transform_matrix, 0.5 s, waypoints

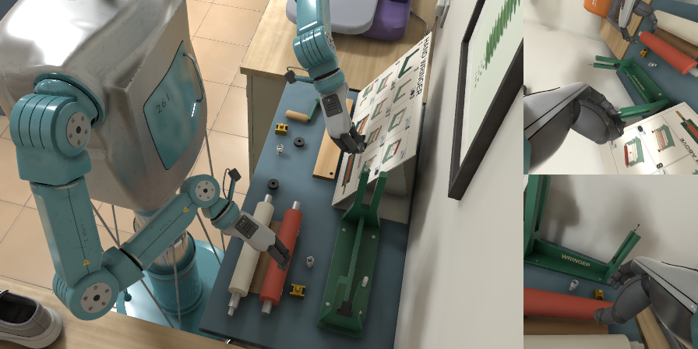R 366 -141 104, 29 10 -95, 88 -41 23, 53, tips 15 13 124, 21 80 125, 4 81 125. L 483 86 269, 50 25 -83, -28 95 12, 19, tips 15 -29 124, 20 -64 125, 4 -62 125. Base. Camera 506 -688 1145, -17 57 -80, 96 29 0
right matrix: 0.368 0.882 0.294 0.366 0.907 -0.410 0.096 -0.141 0.205 0.232 -0.951 0.104; gripper: 0.053; thumb: 0.015 0.013 0.124; index: 0.021 0.080 0.125; middle: 0.004 0.081 0.125
left matrix: -0.819 -0.284 0.499 0.483 -0.175 0.951 0.253 0.086 -0.547 0.120 -0.829 0.269; gripper: 0.019; thumb: 0.015 -0.029 0.124; index: 0.020 -0.064 0.125; middle: 0.004 -0.062 0.125
base: 0.000 0.000 0.000

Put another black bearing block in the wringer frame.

right matrix: 0.006 0.976 0.215 0.303 1.000 -0.009 0.013 -0.100 0.015 0.215 -0.976 0.082; index: 0.021 0.081 0.125
left matrix: -0.840 -0.087 0.536 0.533 -0.019 0.991 0.131 0.055 -0.543 0.099 -0.834 0.274; gripper: 0.005; thumb: 0.015 -0.048 0.118; index: 0.020 -0.052 0.121; middle: 0.004 -0.055 0.123
